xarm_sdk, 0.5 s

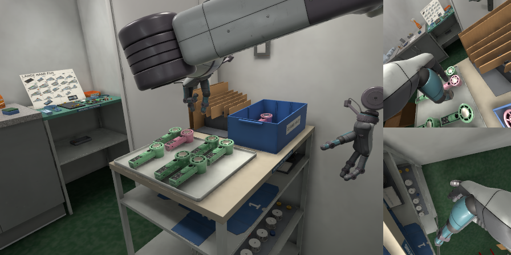R 302 -120 789, 39 72 -57, -41 -42 -81, 119, tips 21 -14 152, 30 130 154, 6 130 155. L 712 197 986, -4 1 -100, -96 -29 4, 17, tips 22 -31 153, 23 -84 154, 9 -54 93. Base. Camera -59 763 1237, 78 -53 -33, -58 -81 -7
right.set_servo_cartesian([301.8, -120.1, 788.5, -125.5, 7.7, -33.7])
right.set_gripper_position(850)
right.move_thumb(21.3, -13.6, 151.9)
right.move_index(29.9, 129.6, 153.6)
right.move_middle(5.7, 130.3, 154.5)
left.set_servo_cartesian([712.4, 197.1, 986.1, 177.9, 1.4, -72.9])
left.set_gripper_position(124)
left.move_thumb(21.7, -31.4, 153.4)
left.move_index(22.8, -84.3, 154.5)
left.move_middle(9.0, -54.1, 92.7)
base.move(0.0, 0.0, 0.0)

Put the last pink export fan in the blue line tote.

right.set_servo_cartesian([302.1, -120.1, 788.9, -125.5, 7.7, -33.7])
right.move_thumb(21.2, -13.5, 151.9)
right.move_index(30.0, 129.5, 153.6)
right.move_middle(5.7, 130.2, 154.5)
left.set_servo_cartesian([762.3, 268.3, 913.2, 177.7, 0.4, -73.0])
left.set_gripper_position(120)
left.move_thumb(21.6, -31.5, 153.4)
left.move_index(22.6, -84.8, 154.9)
left.move_middle(8.9, -53.6, 92.0)
base.move(-0.1, 0.1, 0.0)
